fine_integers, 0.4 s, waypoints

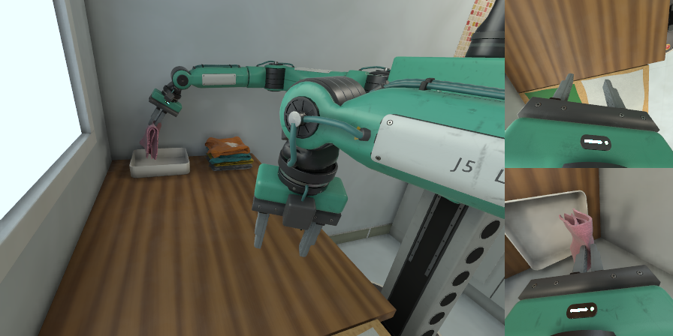R 807 -571 971, 54 -7 -84, 84 12 53, 8. L 568 162 977, 3 -16 -99, -93 35 -8, 59. Base. Camera 710 420 1227, -28 -87 -41, -96 28 8
80746,-57082,97100,17721,19484,4428,804,56800,16170,97695,17324,-25271,2271,5881,0,0,0

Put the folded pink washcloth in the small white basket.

82898,-56971,94595,17463,19500,4605,436,56798,16172,97695,17319,-25262,2286,5881,1,1,0
